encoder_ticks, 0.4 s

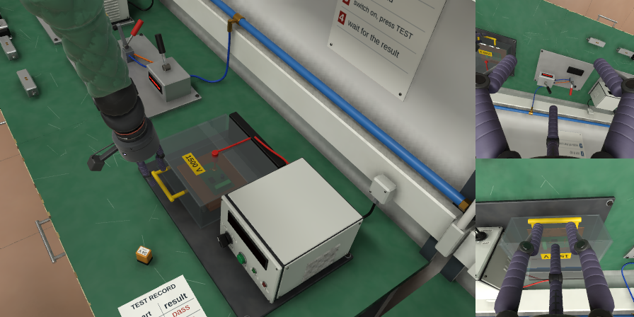R joints 35 23 55 74 -80 17 53, 442 -427 125, 14 -14 -98, 26 96 -10, 36. L joints -30 49 -6 74 -18 74 37, 573 -78 528, 0 0 -100, 0 100 0, 102. Torso joints 468. Camera -152 -700 861, 67 10 -73, 19 -98 5
2452,2310,2676,2893,1141,2247,2654,36,1705,2607,1982,2889,1843,2888,2468,102,468

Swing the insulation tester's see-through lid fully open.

2458,2327,2694,2859,1123,2243,2666,36,1705,2607,1982,2889,1843,2888,2467,102,468
